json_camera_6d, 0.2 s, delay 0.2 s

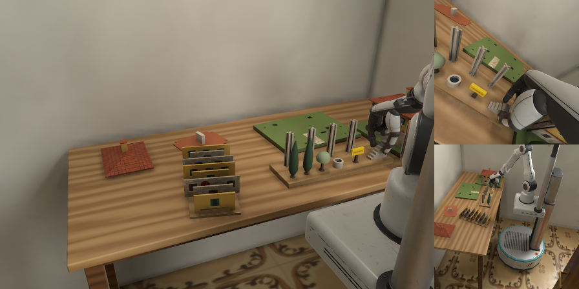R 538 2 1183, 3 89 46, -34 -43 84, 14, tips 22 42 177, 25 93 178, 6 61 106, -14 57 94, -30 55 85. Base. Camera 621, -3 -89 -46
{"arm": {"position": [0.538, 0.002, 1.183], "rotation": [-0.939, 0.182, -0.292, -0.343, -0.427, 0.837], "gripper": 0.014, "thumb": [0.022, 0.042, 0.177], "index": [0.025, 0.093, 0.178], "middle": [0.006, 0.061, 0.106], "ring": [-0.014, 0.057, 0.094], "little": [-0.030, 0.055, 0.085]}, "base": [0.000, 0.000, 0.000]}

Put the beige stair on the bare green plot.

{"arm": {"position": [0.538, 0.002, 1.183], "rotation": [-0.939, 0.182, -0.292, -0.343, -0.427, 0.837], "gripper": 0.004, "thumb": [0.022, 0.050, 0.177], "index": [0.026, 0.088, 0.178], "middle": [0.006, 0.062, 0.106], "ring": [-0.014, 0.057, 0.094], "little": [-0.029, 0.055, 0.085]}, "base": [0.000, 0.000, 0.000]}
